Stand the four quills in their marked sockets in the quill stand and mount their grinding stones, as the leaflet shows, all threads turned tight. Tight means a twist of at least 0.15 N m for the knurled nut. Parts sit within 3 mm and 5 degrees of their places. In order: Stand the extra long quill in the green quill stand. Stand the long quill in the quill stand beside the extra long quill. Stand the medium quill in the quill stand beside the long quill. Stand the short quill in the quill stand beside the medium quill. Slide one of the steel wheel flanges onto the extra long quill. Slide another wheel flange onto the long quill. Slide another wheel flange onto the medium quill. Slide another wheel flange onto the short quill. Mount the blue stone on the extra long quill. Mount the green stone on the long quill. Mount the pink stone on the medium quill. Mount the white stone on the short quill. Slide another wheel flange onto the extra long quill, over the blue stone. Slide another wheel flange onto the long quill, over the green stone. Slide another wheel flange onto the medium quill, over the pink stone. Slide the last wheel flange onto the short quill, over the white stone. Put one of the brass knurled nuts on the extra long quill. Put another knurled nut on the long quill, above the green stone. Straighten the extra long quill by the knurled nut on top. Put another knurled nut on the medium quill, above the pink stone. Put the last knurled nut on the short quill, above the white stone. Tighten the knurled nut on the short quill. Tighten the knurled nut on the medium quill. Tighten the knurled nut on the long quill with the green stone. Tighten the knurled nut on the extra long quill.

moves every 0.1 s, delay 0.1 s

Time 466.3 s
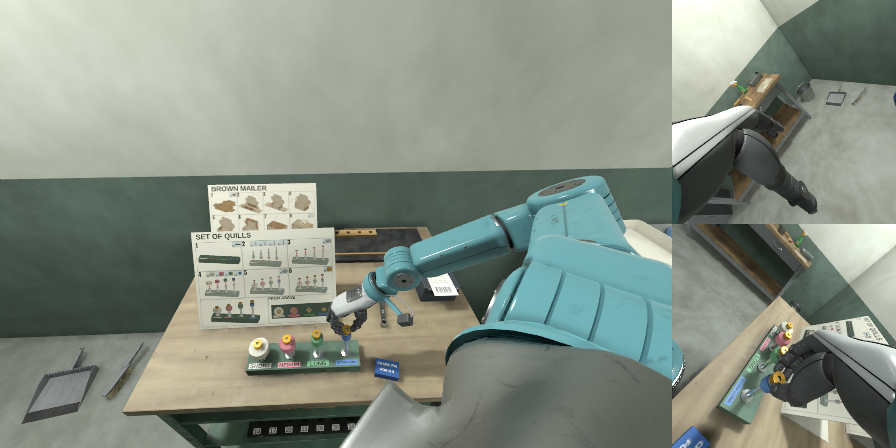C536 R506641335501600500401501512013t515534624i524563625m506561624e589552329 L365577198499600501597501475096t515512623i521394624m504394625e420511127 E454536

R499500500500525500500t503511497
R500500501500527500500
R500500501501537500500t503513496i498492497m500496498e510541476
R500500501501548500500t504515495i498491497
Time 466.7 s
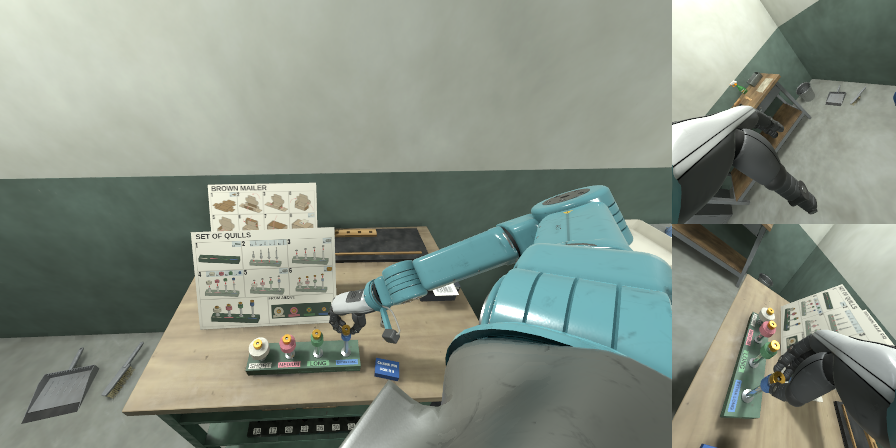C536 R506640336501600500413501549013t515534624i524563625m506561624e593561323 L365576198499600501597501475096t515512623i521394624m504394625e420511127 E454536

R500500500500554500500m500495498
R500500500500554500500t504516495
R499500500500554500500i499490497
R498500499500551500500e452560471
